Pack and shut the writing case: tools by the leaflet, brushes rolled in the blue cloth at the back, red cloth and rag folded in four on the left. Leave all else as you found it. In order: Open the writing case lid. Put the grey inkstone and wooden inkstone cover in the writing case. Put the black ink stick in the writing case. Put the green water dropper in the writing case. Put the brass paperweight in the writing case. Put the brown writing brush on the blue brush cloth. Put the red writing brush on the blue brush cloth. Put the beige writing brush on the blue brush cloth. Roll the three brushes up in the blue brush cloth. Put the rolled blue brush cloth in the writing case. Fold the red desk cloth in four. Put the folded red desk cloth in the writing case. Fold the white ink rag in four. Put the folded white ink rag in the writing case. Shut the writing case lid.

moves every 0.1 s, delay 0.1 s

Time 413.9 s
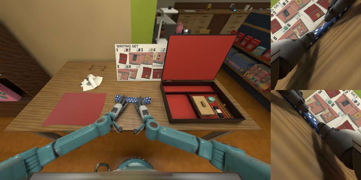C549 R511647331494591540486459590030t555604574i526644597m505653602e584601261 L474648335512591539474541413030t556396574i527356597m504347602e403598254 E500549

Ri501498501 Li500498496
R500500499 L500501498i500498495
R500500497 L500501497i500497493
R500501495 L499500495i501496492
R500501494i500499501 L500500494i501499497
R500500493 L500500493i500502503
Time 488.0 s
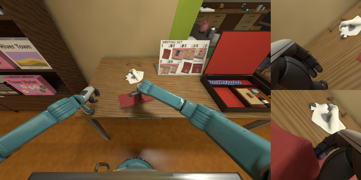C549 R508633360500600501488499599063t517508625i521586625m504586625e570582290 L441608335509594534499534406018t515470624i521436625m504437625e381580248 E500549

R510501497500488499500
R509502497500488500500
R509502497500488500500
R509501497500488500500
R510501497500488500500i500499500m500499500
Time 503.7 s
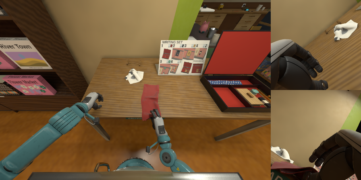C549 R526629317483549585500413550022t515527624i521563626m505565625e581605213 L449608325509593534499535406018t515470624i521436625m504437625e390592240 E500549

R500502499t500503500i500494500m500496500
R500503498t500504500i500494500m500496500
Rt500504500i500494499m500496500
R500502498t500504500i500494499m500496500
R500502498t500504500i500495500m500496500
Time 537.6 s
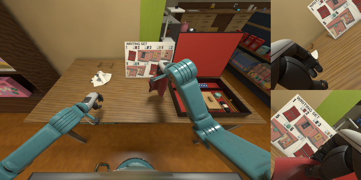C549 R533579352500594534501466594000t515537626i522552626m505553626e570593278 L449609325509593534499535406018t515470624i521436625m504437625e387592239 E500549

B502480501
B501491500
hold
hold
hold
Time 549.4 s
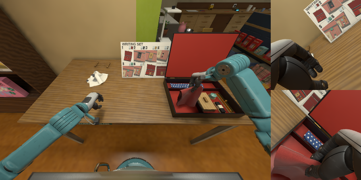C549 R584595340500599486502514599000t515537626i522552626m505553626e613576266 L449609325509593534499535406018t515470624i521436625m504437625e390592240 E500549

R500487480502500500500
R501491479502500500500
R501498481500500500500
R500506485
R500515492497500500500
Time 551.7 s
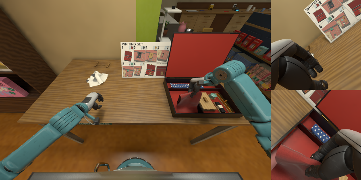C549 R584603337500598478502522598000t515537626i522552626m505553626e613578264 L449609325509593534499535406018t515470624i521436625m504437625e390592240 E500549

R500513518496500500500
R499515518497500500500
R499516517497500500500
R500517517497500500500
R500518516497500500500
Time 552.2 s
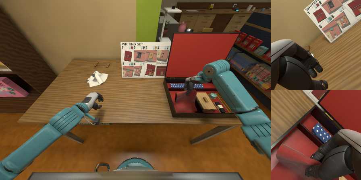C549 R584610347499596471502529596000t515537626i522552626m505553626e607578272 L449609325509593534499535406018t515470624i521436625m504437625e390592240 E500549

R500518515498500500500
R499518514498500500500
R499519513
R500520511499500499500
R500519509
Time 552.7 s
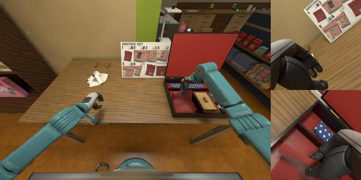C549 R584620354499594467501533594000t515537626i522552626m505553626e601578278 L449609325509593534499535406018t515470624i521436625m504437625e390592240 E500549

R500517508500500500500
R500514505
R500511503
R499506502
R500503501
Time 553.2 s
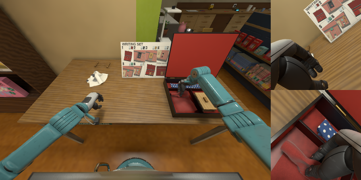C549 R584628358499594466501534594000t515537626i522552626m505553626e597579281 L449609325509593534499535406018t515470624i521436625m504437625e390592240 E500549

hold
hold
hold
R500500503
R500499507
R500499509
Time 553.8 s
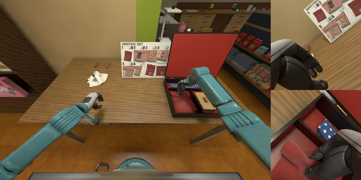C549 R584629359499594466501534594000t515537626i522552626m505553626e596579281 L449609325509593534499535406018t515470624i521436625m504437625e390592240 E500549

R500500509
R499501509
R499503508
R500503507
hold
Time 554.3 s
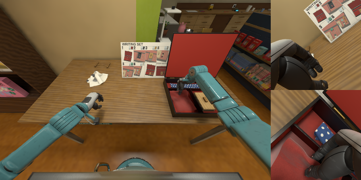C549 R584629363499594466502534594000t515536626i522552626m505549625e594577285 L449609325509593535499535406018t515470624i521436625m504437625e390592240 E500549

R500503505i498489496
hold
Rm500498498
Rt501519494i500491496m500500498
Rt500508496i501500498m499508500
Rt500498498i501509500m499513501
Rt499495498i500512500m500512501
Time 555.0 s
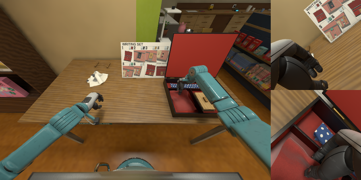C549 R584629363500594467502533594000t516535626i521553626m505547624e594577285 L449609325509593535499535406018t515470624i521436625m504437625e390592240 E500549

Rt499495499i500510500m500514502
Rt499496499i500505499m500518503
Rt499498500i500506500m499521505
Ri500507501m499526507
Rt500501501i500508502m499530508
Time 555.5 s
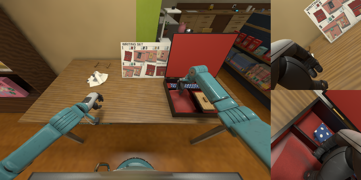C549 R584628363500595467502533595008t515529624i521559624m505547618e594577286 L449609326509593535499535406018t515470624i521436625m504437625e390592241 E500549

Rt500501500m499534508
Ri500506502m499536508
Ri500505501m499537508
Rm499539507
Ri500502500m499539507
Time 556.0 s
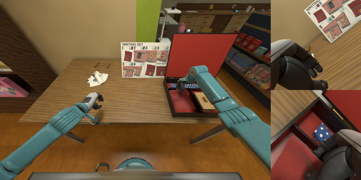C549 R584628363500595468502532595014t515530624i521565626m505553621e594578285 L449609326509593535499535406018t515470624i521436625m504437625e390592241 E500549

Ri500501500m499539506
R500508507497499501500i500497499
R500508507i500496499m498537505
hold
Ri500498500m498537505
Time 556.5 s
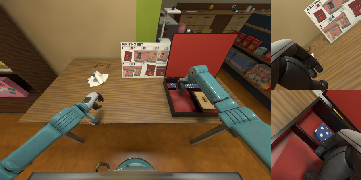C549 R584628363500595468502532595016t515530624i521565625m504557623e594578285 L449609326509593535499535406018t515470624i521436625m504437625e390592241 E500549

Rm499537505
Rm499537505
hold
Rm499537504
hold
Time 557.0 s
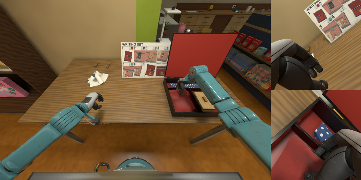C549 R584628363500595468502532595016t515530624i521563625m504559625e594578285 L449609326509593535499535406018t515470624i521436625m504437625e390592241 E500549

hold
Rm499536503
hold
hold
Rm499535503
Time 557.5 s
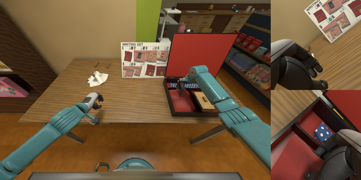C549 R584628363500595468503532595016t515530624i521563625m504559625e595578285 L449609326509593535499535406018t515470624i521436625m504437625e390592241 E500549

hold
hold
hold
hold
Rm499535503
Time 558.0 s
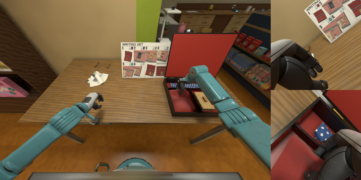C549 R584628363500595468502532595016t515530624i521563625m504559625e595578285 L449608326509593535499535406018t515470624i521436625m504437625e390592241 E500549

hold
Rm499534503
hold
hold
hold
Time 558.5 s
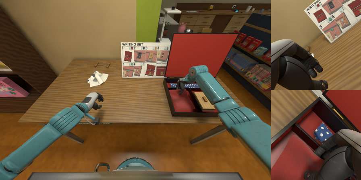C549 R584628363500595468502532595016t515530624i521563625m504559624e594578285 L449608326509593535499535406018t515470624i521436625m504437625e390592241 E500549

hold
hold
hold
hold
hold
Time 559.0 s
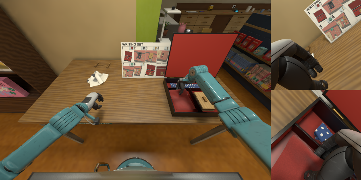C549 R584628363500595468502532595016t515530624i521563625m504559624e594578285 L449608326509593535499535406018t515470624i521436625m504437625e390592241 E500549

hold
hold
hold
R500503505498499501500
R500497504499499501500
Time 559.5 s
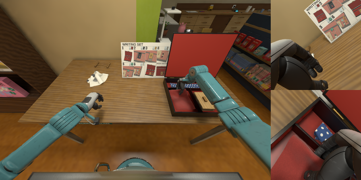C549 R584628363500595468502532595016t515530624i521563625m504559625e594578285 L449608326509593535499535406018t515470624i521436625m504437625e390592241 E500549

R500489504502499501500
R500483504505499501500
R500479504507499501500m500521501
R500478502507499501500m500507500
R499477499509500501500m500491500
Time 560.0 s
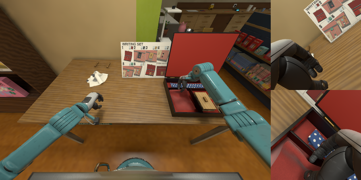C549 R583619363500597477501523597031t515530624i521563625m504590628e598578281 L449609325509593534499535406018t515470624i521436625m504437625e390592240 E500549

R499478496510500502500m500477498
R497479494510500503500m501478498
R496480493510500503500m501484497
R496485493509501502500
R496490494507500502500m500497499
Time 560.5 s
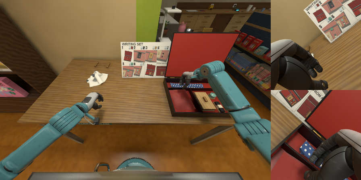C549 R582608361496600496501504600019t515530624i521563625m504565625e604580274 L449609325509593534499535406018t515470624i521436625m504437625e390592240 E500549

hold
R499499499
hold
hold
hold
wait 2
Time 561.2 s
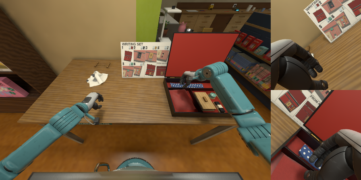C549 R581606360495600500501500600018t515530624i521563625m504564625e606581271 L449609325509593534499535406018t515470624i521436625m504437625e390592240 E500549

hold
Rt500498500i500502500m500501500 L500500502t500501500m500499500
R496499497502500501500t500493500i500507500m500507500e504500497 L497500509501500500500t500506500i500494500m500493500
R492497494503500501500t500492500i500508500m500508500 L495500519503500500500t500509500i500492500m500491500
R489496491504500502500 L492501527504499500500t500507500
R486495490505500502500 L491501533505499500500
